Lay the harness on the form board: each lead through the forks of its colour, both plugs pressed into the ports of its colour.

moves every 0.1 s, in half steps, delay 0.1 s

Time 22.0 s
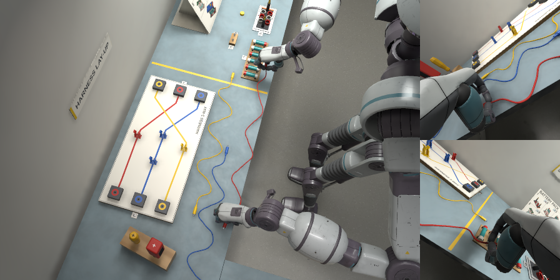C566 R573858498498599512404494527000t523547633i528567636m509554586e651780587 L530872332491599491597506476000t524454633i528434636m508445582e663816283

R469486509 L491458491498500501500
R464480514500500504500 L478444480497502504500
R463474515500500504500e491480505 L465436466494504505500
R464468518501500506500 L452430455493506508500t501495498i501506497m500500499
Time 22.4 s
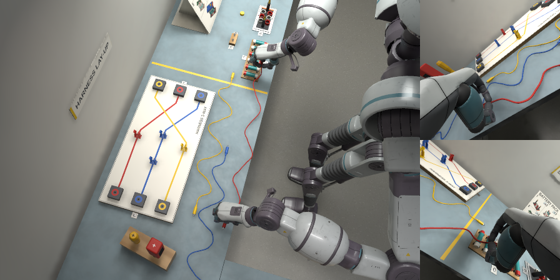C566 R568855500496599512404493527000t523547633i528567636m509554586e649779587 L527864330490599490597507476000t524454633i528433636m508445585e661813280

R462466518502500508500 L443430451491506509500
R456470520504500507500 L433440458491504509500t501494497i501507496m500500498
R444474522503498505500 L424448474493504508500
R428480526e475484499 L411466497t501493497m500500498
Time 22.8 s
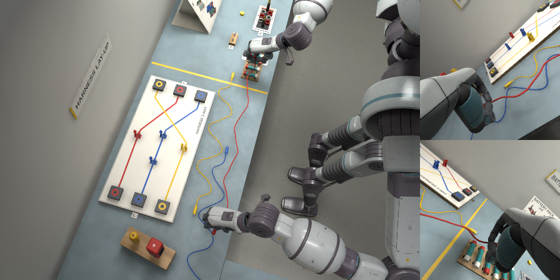C566 R560849504492599514404488526000t523547633i528567636m509554586e648776588 L516851321484598485595511472000t524454633i528434636m508445584e653805274

R418486529e467484497 L401478513t501496498i501505497
R409488529e463488494 L395486523i501504498m500500501
R408488532e464492492 L395488527t501496499m500500503
R414488529m500500501e464492492 L398488528m500500504e392486513
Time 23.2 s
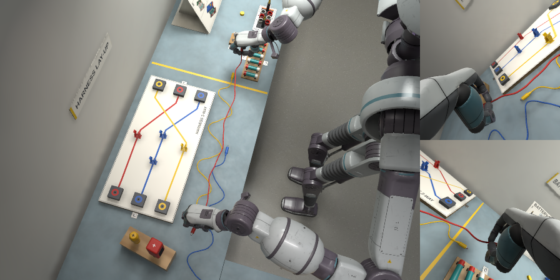C566 R544845509491599514404487526000t523547633i528567636m509554586e642773587 L497845322483597484595512470000t524454633i528434636m508445583e632802272

R417490527e463494490 L402490528e399490518
R419490526e463494490 L403488525t501496498m500500502
R417490527m500500501e462496488 L403490525t501495498i501505497
R415490528e461496486 L401492526i501506497
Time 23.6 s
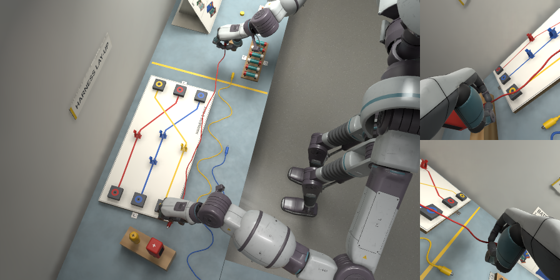C566 R526843515491599514404488526000t523547633i528567636m509554587e634771585 L476843327483597483595512470000t524454633i528434636m508445587e611800275

R412490530e459496485 L398490528t501494497i501506496
R407492530e455496483 L394492530
R404496532e451498478 L393496533t501493497i501507496m500500499
R399496532e446498474 L393498533499498503500
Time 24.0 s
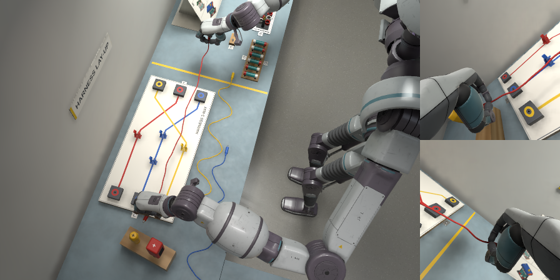C566 R508841521491599514404488526000t523547633i528567636m509554588e625770581 L455841332483597484595512470000t524454633i528434636m508445587e593804287

R396498534e444498470 L392500531t501496499i501505498
R398504533e442502467 L395504532
R399506532e441504465 L397506531t501496498m500500501
R413516527e449508466 L411516528
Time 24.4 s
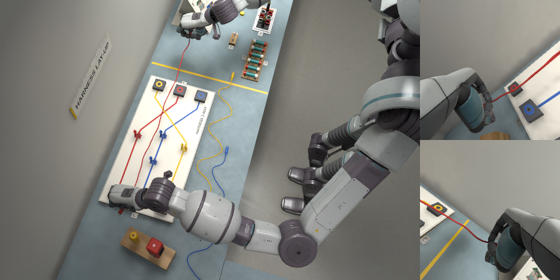C566 R485841528491599514404488526000t523547633i528567636m509554588e610770573 L431841339483597483595512471000t524454634i528434637m508445586e570806307

R431530522e458514467 L429530523
R454534515e473516474 L452534516
R474532511e485516483 L473532509t501494497i501506496
R491522505 L491522505
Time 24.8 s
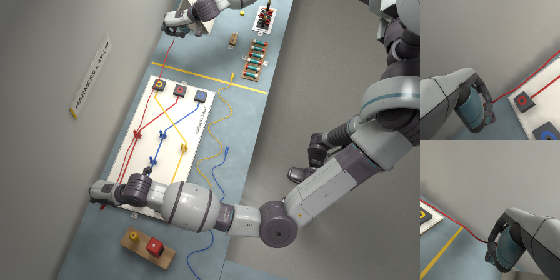C566 R472845531491599513404488526000t523547633i528567636m509554588e604772568 L418845343483597483595512471000t524454633i528434636m508445587e562805316

L499512503t501493497i501507496m500500499
Lm500500498
Lm500500497
R501504502m500500499 Lt501492496i501508495m500500496
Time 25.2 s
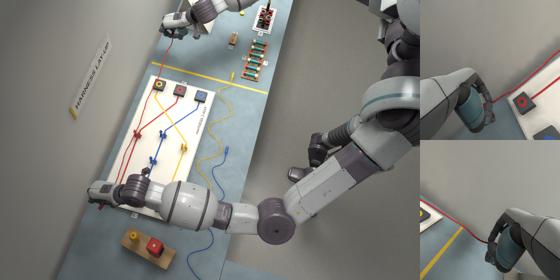C566 R471848532490599514404487526000t524547633i528567636m509554588e603773567 L417848343482597483595513471000t524454633i528434636m508445586e561806318

hold
L498500501t502491496i502509495m500500497
hold
Lm500499497
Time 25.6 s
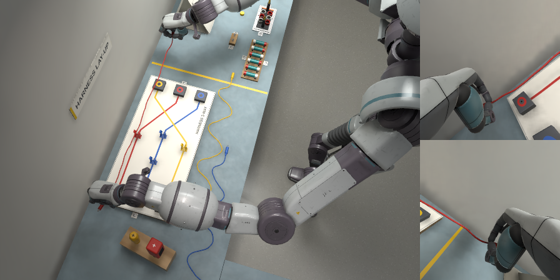C566 R471848532490599514404487526000t524547633i528567636m509554587e603773567 L417848343482597483595513471000t524454633i528434636m509445582e561806318

hold
R498500501
hold
hold
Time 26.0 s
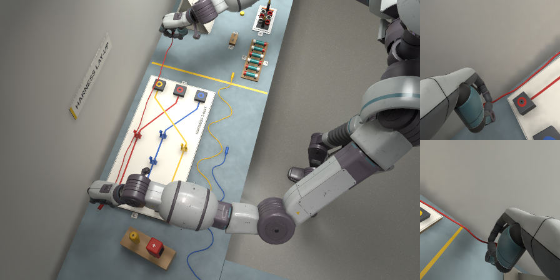C566 R471848532490599514404487526000t524547633i528567636m509554587e603773567 L417848343482597483595513471000t524453633i528434636m509444579e561806318

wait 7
R502500504 L500500496
R503500505 L499500494
R503500505
hold
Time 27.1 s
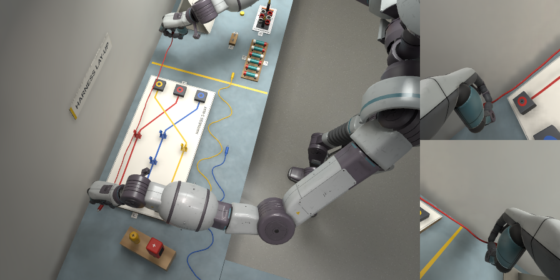C566 R471848533490599514404487526000t524547633i528567636m509554587e604773568 L417848343482597483595513471000t524453633i528434636m509444579e561806318

Rt501505498i501495497m500500498 Lt502489494i502511493
Lt502487494i502513492
Rt501506498i501494497 Lt502485493i501514491
Rt501506497i501493496 Lt502486493
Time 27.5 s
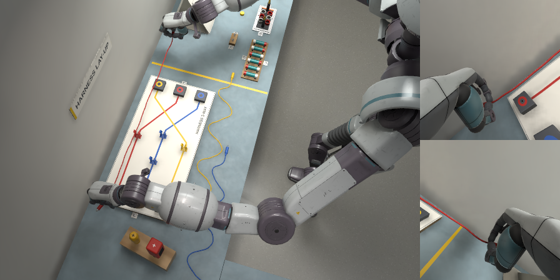C566 R471848533490599514404487526000t524547633i528567636m509554585e604773568 L417848343482597483595513471000t524453633i530435636m509444579e561806318

Rt501507497
Ri501492496 Lt502485492i501515490m500500501
Rt501508496i501492495
Ri502491495 Lt503484492i502516490
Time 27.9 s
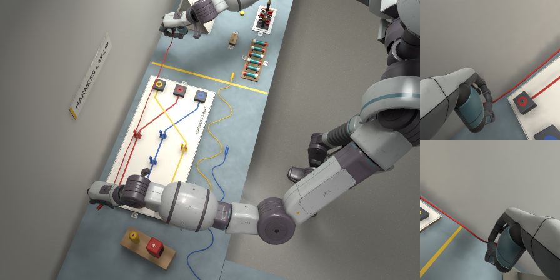C566 R471848533490599514404487526000t524547633i528567636m509554585e604773568 L417848343482597483595513471000t524452633i529434636m509444579e561806318

Rt502509496
Lt504483491i503517489
Rt501510495i501490494m500500499 L499500498
L499502498t504484492i504516489
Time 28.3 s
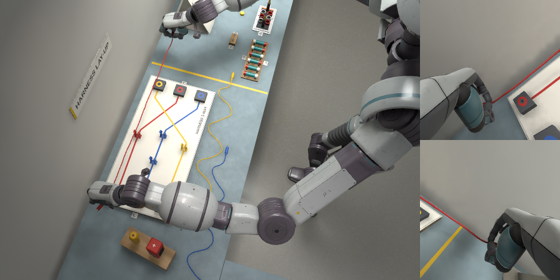C566 R471848533490599514404487526000t524547633i529567636m509554585e604773568 L417848343482597483595513471000t523453633i527434637m509444580e561806318

R500508504t502511494i502489493m500500499 L498510501
R499520507 L498522501
R497536511t502512494i501488492m500501499 L497538504t503486493i503514491
R495544512 L496550505t503489495i503512493m500501501
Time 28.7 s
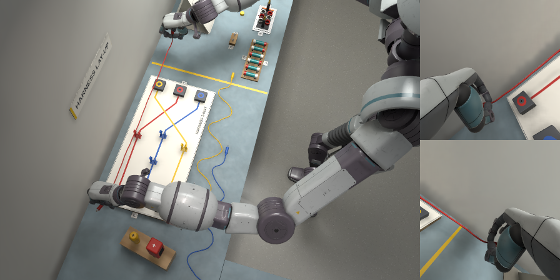C566 R471850533490599514404487526000t525548633i532566636m509554584e604774567 L417850343482597483595513471000t523453633i527434637m509444580e561806318

R497548511 L496554505t503492496i502509494m500501502
R497548508t501513493i498488492m500500499e497518490 L495552503t502494498i501507496m500501503
R497542506e494514489 L496544500t502496499i501505497m500500504
R497538506t502514493i500486491m500500498e494514489 L493538499t501496498m500500505
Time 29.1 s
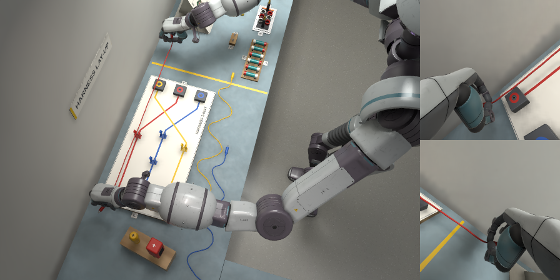C566 R470859535491599514404487526000t524548633i531566636m509555583e603778565 L416860344482597483595512471000t523453633i527434637m509445582e561809322

R496532505e495514491 L495530498
R497524504t504515492i504484490 L496522497t501494497i501506496
R505512502 L504512495
R512504501t504516491i504483489m500500499 L511504494t501493497i501507496
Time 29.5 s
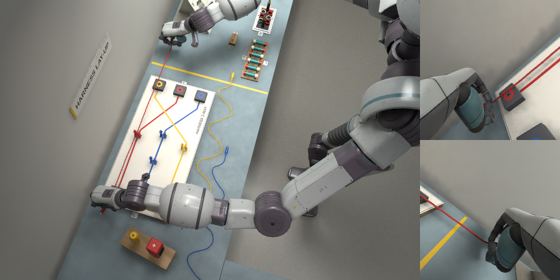C566 R469865535491599514404487526000t523548633i527567636m509555581e602781563 L415867345482597483595513471000t524454633i528434636m509445587e560810324

R515500499 L515500494
R512500496t504517491m500500499 L512498498t501492496i502509495m500500499
R503498492t504518490i504482488m500500499 L506494503
R494500488 L501488511502500499500t502491496
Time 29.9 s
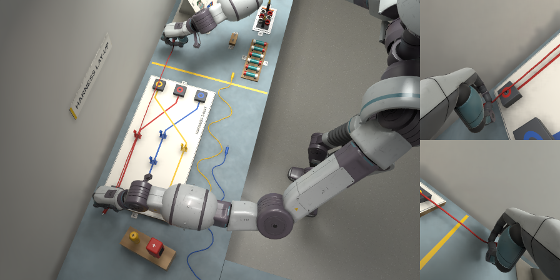C566 R471866535490599514404487526000t523548633i527567636m509555580e603781564 L417867344482597483595513471000t524454633i528434636m509445587e563811323

R489496483496502502500t504517491i504483489m500501499 L498482514504498500500t502490496i502510494m500500499
R493490481494504505500t504513493i503486491m500501498 L500478513508494503500m500500498
R502478478488508508500t503509496i502490494m500501497 L505472506514488506500t502491496i501509494m500500496
R511470474483512511500m500500499 L511466499522482509500t501494497i499507496
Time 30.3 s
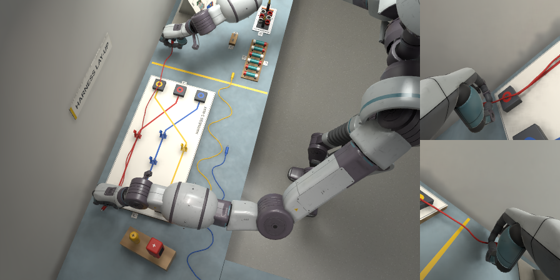C566 R469865532489599512405486527000t522548633i527567636m509556579e603782563 L417863347482597486595514473000t524453633i530434636m509445585e563811322

R517464471480516513500e526504516 L512462494528478510500t501496498i499505497m500500499
R517464471479516515500t503509496 L512462492529476512500m500500502
R517464471477516516500 L512464492529474512500m500500503
R517468471476516515500 L514468493528474510500m500500503
